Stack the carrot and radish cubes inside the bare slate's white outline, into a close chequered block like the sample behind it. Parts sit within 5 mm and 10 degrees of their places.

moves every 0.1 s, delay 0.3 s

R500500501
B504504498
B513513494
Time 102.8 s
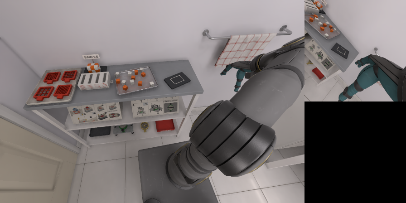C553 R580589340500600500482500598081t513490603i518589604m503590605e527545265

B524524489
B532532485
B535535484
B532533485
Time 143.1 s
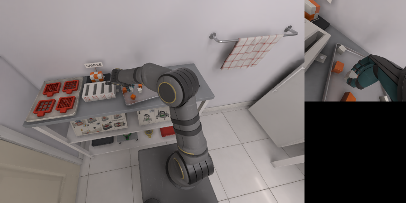C554 R468637375500600500524500597018t513523604i518554605m503554605e518558302

R573491534500480501500
R576494532501479500500e543500501
R578497529501479500500
R579499525501479500500
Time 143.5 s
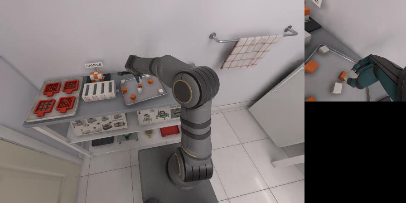C554 R484627384500600499507501600018t513523605i518554605m503554605e528554299

R580500521500479500500
R581502517500479500500
R582505514500479500500
R581508510501480501500e561536504
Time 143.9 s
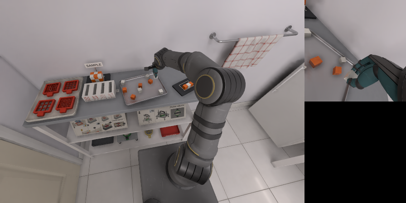C554 R509626394500600500482500598018t513523605i518554605m503554605e543555300

R579511506501480501500e556540503
R570512503501483500500e545537502
R557511501500489500500
R538509500500494499500
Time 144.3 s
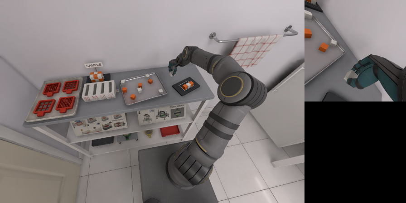C554 R536628399500600500459500591018t513523605i518554605m503554605e563563302

R521505499
hold
R502500500
hold
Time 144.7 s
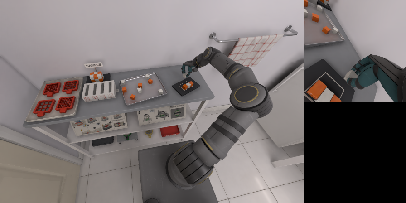C554 R557631400499600500446499584018t513523605i518554605m503554605e575574302

R500500501
hold
R500500500
hold
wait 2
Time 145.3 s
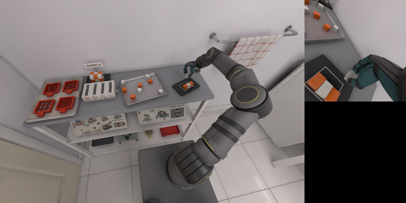C554 R559632400500600500445500583018t513523605i518554605m503554605e576575302

hold
hold
R499500500t500513496m501495498
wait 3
R500506500
R499512500
R499516500501499500500
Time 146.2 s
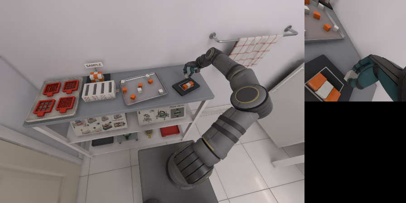C554 R559632400500600500445500584018t512523604i518554605m504554605e576574302

R499516500
R500514499
R500512500
R500510500
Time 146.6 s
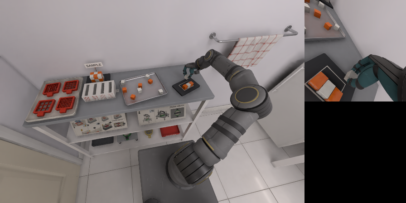C554 R559635400500600500445500583018t512523604i518554605m504554605e577575302

R499508500
hold
hold
hold
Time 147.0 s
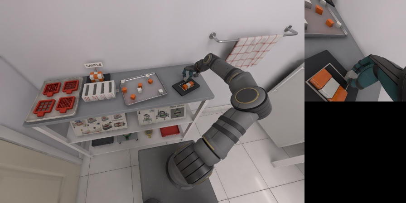C554 R559640400500600501444499583018t512523604i518554605m504554605e578577303

Rt501510497i500494498m500496499
Rt501503499i500498499m500499499
Rt500499500i500501500m500501500
Rt500499500i500501500m500501500
Rt500498500i500502500m500502500
Rt500498500i500502500m500502500
Rt500496500i500506500m500505500
Rt501497500i500505500m500504500
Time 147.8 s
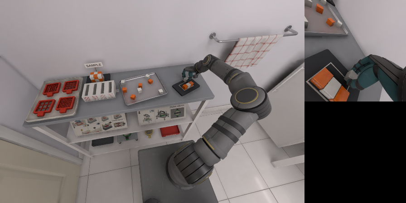C554 R559641400500600501444499583023t512521604i518556605m504557605e578577303

Rt501498500i500503500
hold
R500498501
R500488501
R498477502500502500500
R488469508500511500500
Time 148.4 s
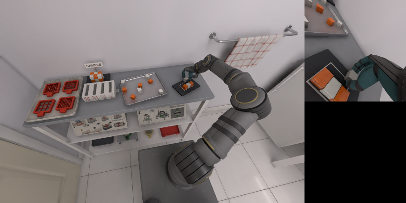C554 R559641400500600501444499583030t512518604i518561605m504561605e578577303

R477469514499520500500
R464476520499528500500
R457483522500531500500
R452488521500532500500
